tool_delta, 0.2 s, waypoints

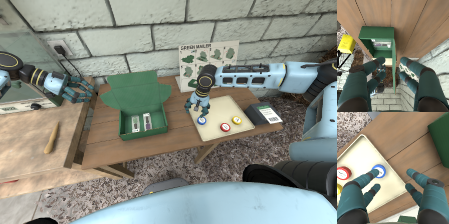R 146 485 356, -1 100 0, -92 -1 38, 56, tips 19 -36 131, 19 36 131, -19 36 131, -19 -36 131. L -358 360 362, 69 70 17, -23 0 97, 30, tips 18 23 131, 19 -23 131, -19 -23 131, -19 23 131. Base. Head -12 54. Camera 592, 0 81 58, 100 0 0

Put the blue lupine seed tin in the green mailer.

R481451510501499545500t500500500i500500500m500500500r500500500 L500500500500500500501i500500500m500500500r500500500 B500500500
